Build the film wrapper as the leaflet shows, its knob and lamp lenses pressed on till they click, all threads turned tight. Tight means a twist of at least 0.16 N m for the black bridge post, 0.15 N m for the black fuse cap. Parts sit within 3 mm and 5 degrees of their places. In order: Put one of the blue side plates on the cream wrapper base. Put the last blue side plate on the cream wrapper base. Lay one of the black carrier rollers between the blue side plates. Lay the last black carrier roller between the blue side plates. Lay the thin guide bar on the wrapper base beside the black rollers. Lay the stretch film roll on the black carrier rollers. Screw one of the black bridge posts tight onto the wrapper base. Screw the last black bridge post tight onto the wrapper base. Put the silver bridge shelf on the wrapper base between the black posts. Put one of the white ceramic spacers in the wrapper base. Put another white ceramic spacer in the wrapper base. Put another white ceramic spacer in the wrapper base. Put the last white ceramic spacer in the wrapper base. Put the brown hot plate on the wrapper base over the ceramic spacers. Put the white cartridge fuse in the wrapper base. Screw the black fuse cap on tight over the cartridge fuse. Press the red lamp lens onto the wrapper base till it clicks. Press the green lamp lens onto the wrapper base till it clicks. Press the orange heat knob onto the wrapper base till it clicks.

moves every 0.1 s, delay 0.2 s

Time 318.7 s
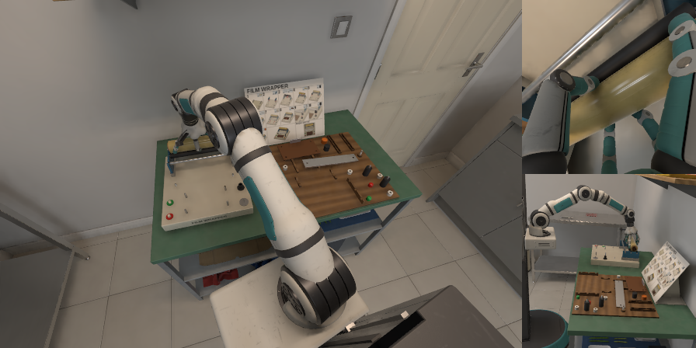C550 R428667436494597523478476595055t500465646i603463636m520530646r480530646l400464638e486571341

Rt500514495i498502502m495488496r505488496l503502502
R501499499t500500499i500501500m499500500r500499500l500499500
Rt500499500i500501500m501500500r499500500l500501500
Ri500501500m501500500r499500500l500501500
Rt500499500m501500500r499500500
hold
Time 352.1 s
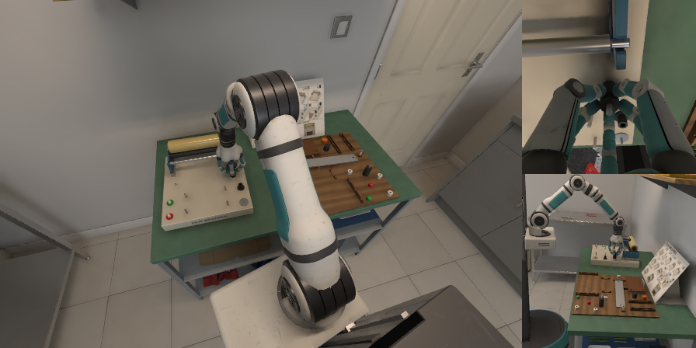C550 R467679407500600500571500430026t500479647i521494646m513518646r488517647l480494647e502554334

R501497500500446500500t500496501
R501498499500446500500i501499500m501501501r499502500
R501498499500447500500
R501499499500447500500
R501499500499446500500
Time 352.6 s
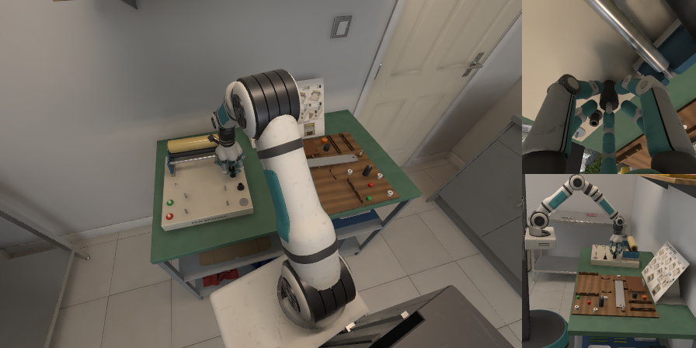C550 R467678407500600500600500508037t500473647i525492646m515522646r484522646l475492646e502553334

R502499500499446500500
R502499500500447501500
R501499499500447501500
R501499499500447500500
R501499500500447500500
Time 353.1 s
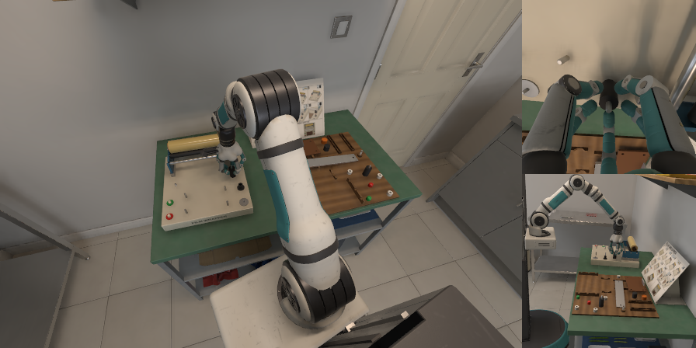C550 R467678407500600500548500588037t500473647i525492646m515522647r484521646l475492646e502553334

R501499500500447500500
R501499499500446500500
R501499499500446500500
R501499499500447501500
R501499500500447501500
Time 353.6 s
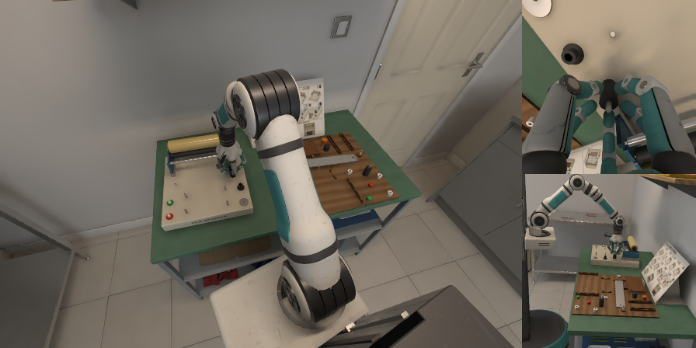C550 R467678407500600500454500589037t500473647i525492646m515522647r484521646l475492646e502553334

R501499500500447500500
R501499500500446500500
R501499499500446500500
R501499499500447500500
R501500499500447500500
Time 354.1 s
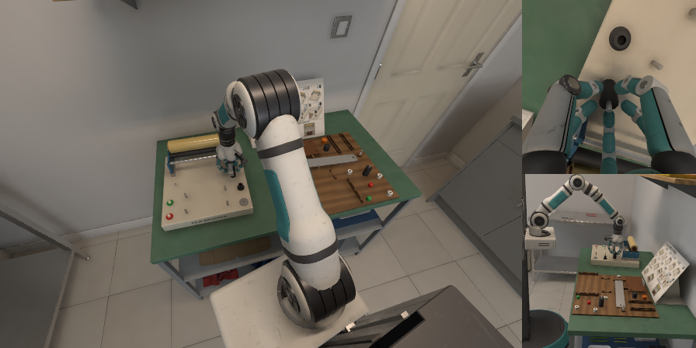C550 R467678407500600500401500510037t500473647i525492646m515522647r484521646l475492646e502553334

R501500500500447500500
R501500500500447501500t500503500i499500500m499498500r501499500l502501500
R501500499500446501500t500506500i496501500m497496500r502497500l504502500
R501501499501446500500
R501501499501447500500t500506500i496501500m497496500r503496500l504501500
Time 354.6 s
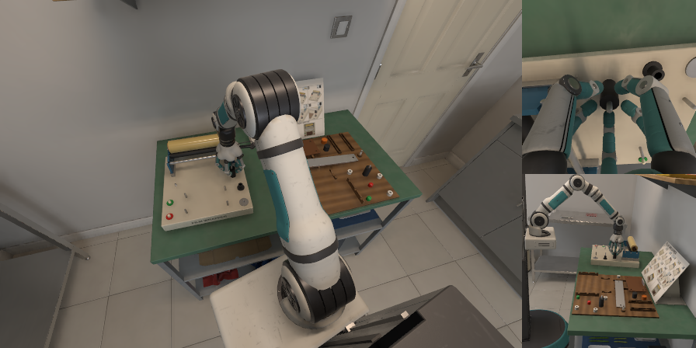C550 R467678407500600500436500423036t500474647i525492646m515521647r485521646l475492646e502554334

R501501499500451500500t500506500i496502500m497496500r503496500l505501500
R501500499500469500500t500501499i496502500m497496500
R501500499500488500500i496502500m500499499r503496500l505502500
Rt500506497i496501498m497494497r503496498l505502498
Rt500513495i489503494m493488493r507490494l512504493
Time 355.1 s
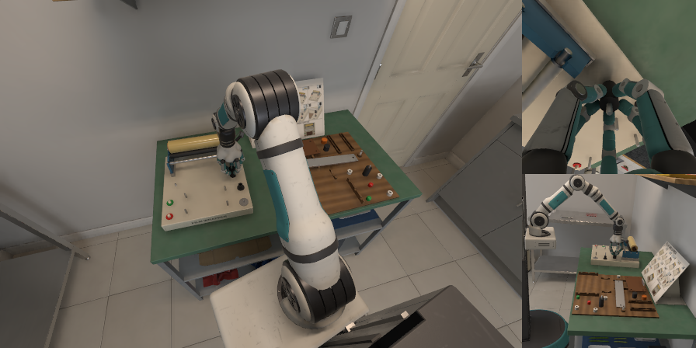C550 R467679407500600500516500401025t500480648i520494647m512517648r488517647l481494647e501554334

R501500500500504501500t500518492i481506488m488482488r511485488l519507488
R501500499500522501500t500518491i480506488m487481487r512483488l520507487
R501499499500542500500l519506488
R501499499500551500500t500516491r511483488l519505488
R501499499500553500500
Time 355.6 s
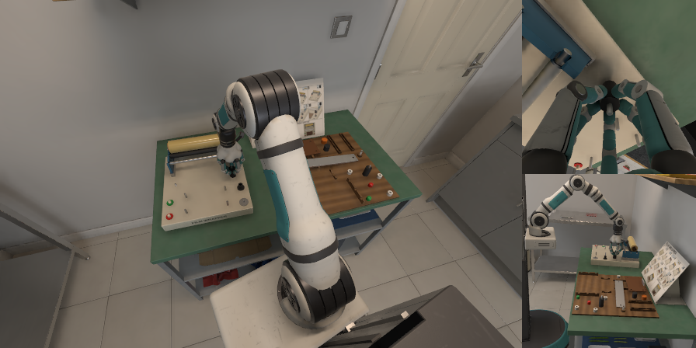C550 R467679407500600500505500400022t500482647i519494646m512516647r489516646l482495646e502554334

R501499499499553500500
R501499499499554500500
R501499499500554500500
R500499499500553500500
R500499499500553500500
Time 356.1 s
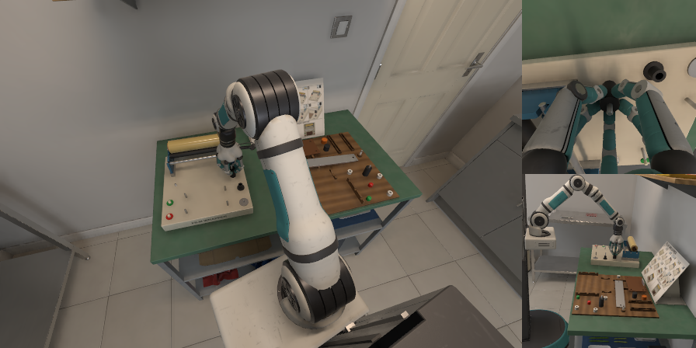C550 R467679407500600500421500439022t500482647i519494646m512516647r489516646l483495646e501554334

R500499499500553500500
R500499499500553500500
R500499499500554500500
R500499499500554500500
R500499499500553500500m487483487l519504488
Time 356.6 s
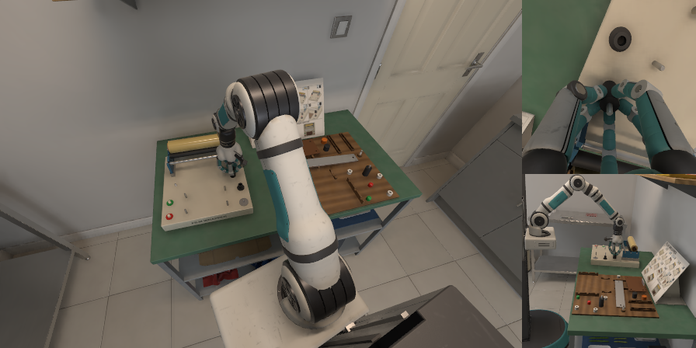C550 R467679407500600500405500531022t500482647i518494646m511516646r489516646l482495646e501554334

R500499499501553500500
R500499500501553500500
R500499500500553501500
R500499500500554501500
R500499500500554500500
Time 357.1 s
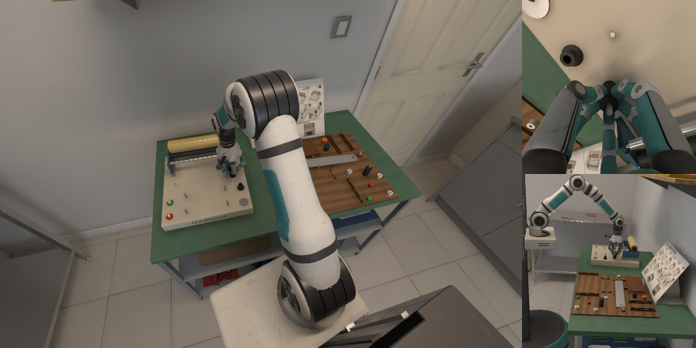C550 R467679407501600500473500596022t500482647i518494646m511516646r489516646l482494646e501554334

R500498500500553500500
R500498500501553500500
R501498500501553500500
R501498500500553500500
R501498500500554500500
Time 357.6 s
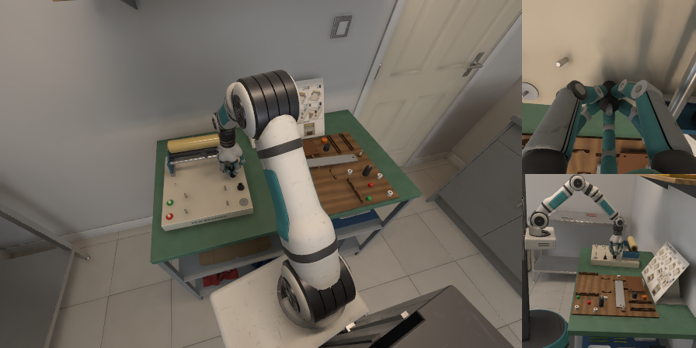C550 R467680407500600500566500575022t500482647i518494646m511516646r489516646l482494646e501554334

R501498500500554500500t500514493i484505491m489485490r510485490l517504490
R501498500500553500500t500506497i493502496m495493496r504494496l507502496
R501498500500553499500t500499500i501500500m500500501r499500500l499500500
R501498499500553499500m500501500
R501499499500553500500r500500499
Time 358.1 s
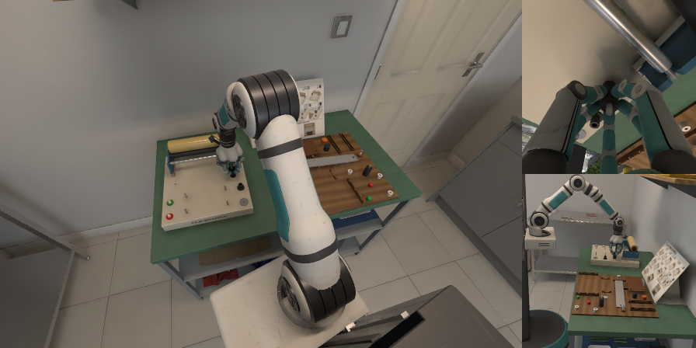C550 R467679407499600500599500487023t500481647i519494646m511517646r488516646l482494646e502554334

R501499499500526500500t500500499i500500499m500500499r500500499l500499500
R501498499500484500500t500498499i502500499m501501499r499502499l498499499
R501497499500456500500t500493499i506498500m503505499r496505500l494498499
R501496500500448500500t500493500i507498501m505505500l494498500
R501497500500447500500t500496500i504498501m503503500r498503501l496499501
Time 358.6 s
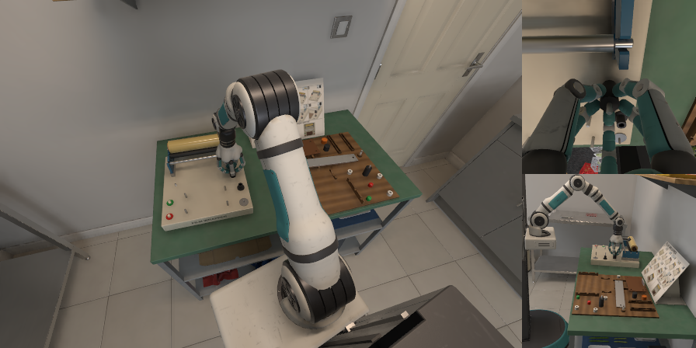C550 R467679407500600500580500440027t500479647i521493646m512518647r487518646l480493646e502554334

R501498499500446501500m501500500
R501499499500446501500i499500500
R502499500500447500500
R501499500500447500500
R501499499500447500500
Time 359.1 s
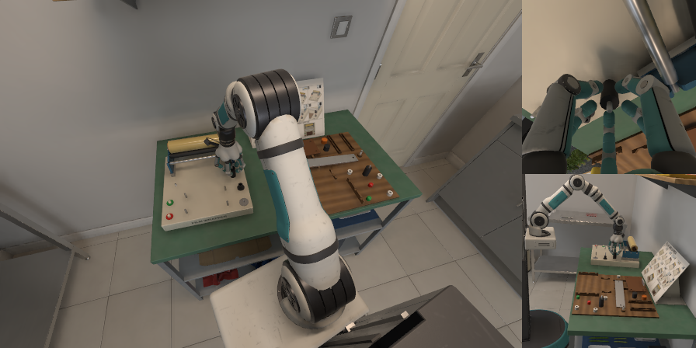C550 R467678407500600500594500533038t500473647i526491647m516522646r484522647l474492647e502553334

R501499499500447501500
R501499500500447501500
R501499500500447500500
R501499499500446500500
R501499499500446500500
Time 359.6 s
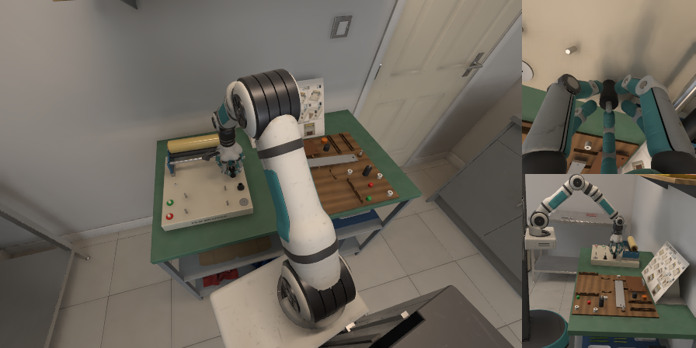C550 R467678407500600500526500597038t500473647i525492646m516522646r484522647l475492647e502553334

R501499500500447500500
R501499500500447500500
R501499499500447500500
R501499499500447500500
R501499499500447500500
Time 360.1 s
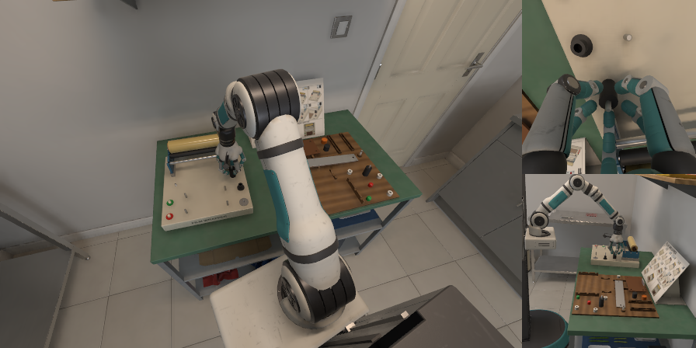C550 R467678407500600500433500575038t500473647i525492646m516522646r484522647l475492647e502553334

R501500500500446501500
R501500500500446501500m500501500l501500500
R502500500500447500500t500504500i497501500m498498500r502497500l504501500
R501501499500447500500t500505500i496501500m498497500r503496500l505501500
R501501499500447500500t500505500i496502500r503496500l505501500
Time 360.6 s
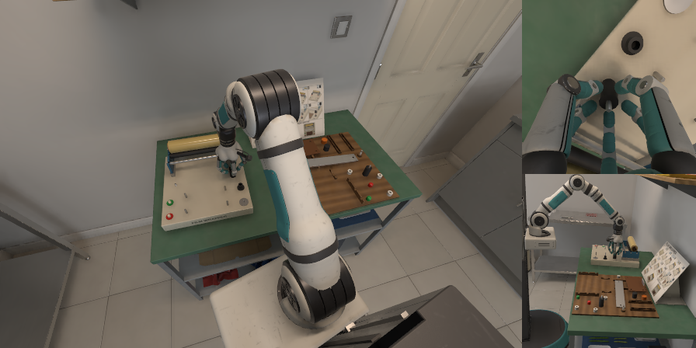C550 R467678407500600500401500486038t500473647i525492646m516522646r484522647l475492647e502553334

R501501499500447500500t500505500i496502500m498496500r503496500l505502500
R501501499500460500500t500505500i496502500m497497500r503496500l505502500
R501500499500481500500t500500499i495501500m497497500r503495500l505502500
Rt500499500i500499500m497496500r500499500l500500499
Rt500505498i494501497m498496498r504495497l507502496
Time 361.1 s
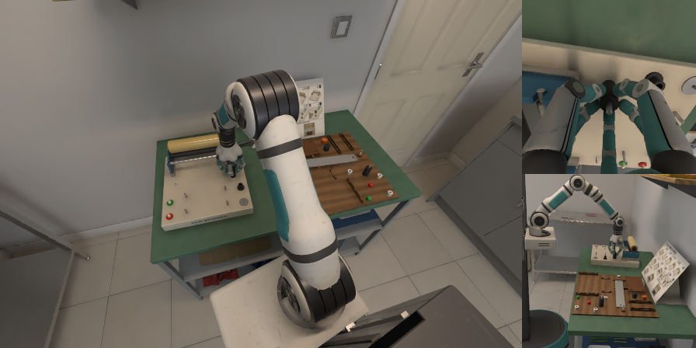C550 R467679407500600500451500413026t500480647i520494647m513518646r488517647l481494647e501554334

Rt500512495i487504492m493490493r509489492l514506491
R501500500500514501500t500517492i480507488m489485489r513483488l521508487
R501499500500535501500t500514493i482505490m490487490r511485489l519507489
R501499499500549500500t500511495i486504493m492489493r509487492l515505492
R501499499500553499500t500511494i485504492m491488492r509486491l516505491
